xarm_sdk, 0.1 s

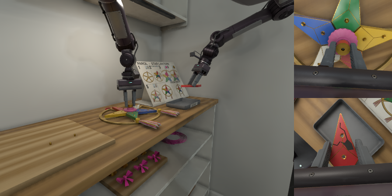R 451 -284 989, 24 44 -87, 88 -48 0, 47. L 533 87 912, 0 0 -100, 26 97 0, 27. Base. Camera -99 456 1085, 79 -59 -19, -60 -80 -1
right.set_servo_cartesian([451.5, -284.3, 989.0, 179.9, -29.9, 61.5])
right.set_gripper_position(367)
left.set_servo_cartesian([533.4, 86.6, 912.4, -179.8, -0.1, 165.0])
left.set_gripper_position(207)
base.move(0.0, 0.0, 0.0)

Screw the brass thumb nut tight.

right.set_servo_cartesian([451.8, -284.1, 989.0, 179.9, -29.9, 61.5])
right.set_gripper_position(292)
left.set_servo_cartesian([534.0, 86.1, 910.6, -179.9, -0.2, 138.0])
left.set_gripper_position(0)
